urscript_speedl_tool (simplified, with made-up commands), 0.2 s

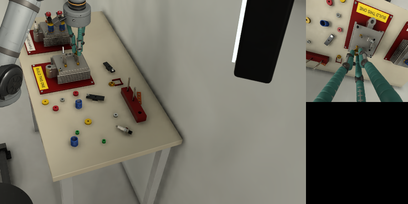R -189 813 1076, 0 100 0, -100 0 9, 16. Base. Camera 1808, 10 70 71, 99 -15 0

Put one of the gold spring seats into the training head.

speedl(in_tool([-0.001, 0.005, 0.013, 0.00, 0.00, 0.00]), a=5)
rq_move(234)
set_base([0.000, 0.000, 0.00])
